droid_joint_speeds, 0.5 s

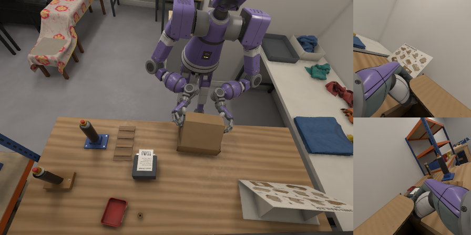R joints 21 28 -50 114 -56 -75 150, 470 -127 150, 88 28 -39, 37 -91 18, 0, tips 19 40 124, 22 55 127, 4 51 124, -11 48 120. L joints 30 31 -59 112 -51 -76 153, 478 100 147, 84 -35 -40, -45 -88 -17, 25, tips 16 -27 125, 21 -67 125, 4 -67 126, -13 -66 122. Torso joints 494. Base. Camera 924 -242 937, -53 9 -84, -3 99 12

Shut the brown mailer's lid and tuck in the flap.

[0.00, 0.00, 0.00, 0.00, 0.00, 0.00, 0.00, 1.00, -0.001, 0.001, -0.002, 0.000, 0.000, 0.000, 0.000, 0.000, 0.000, 0.000, 0.000, 0.000, 0.00, 0.01, 0.01, 0.01, 0.01, 0.01, 0.00, 0.74, 0.000, 0.000, 0.000, 0.000, 0.000, 0.000, 0.000, 0.000, 0.000, 0.000, 0.000, 0.000, 0.000, 0.000, 0.000, 0.000]
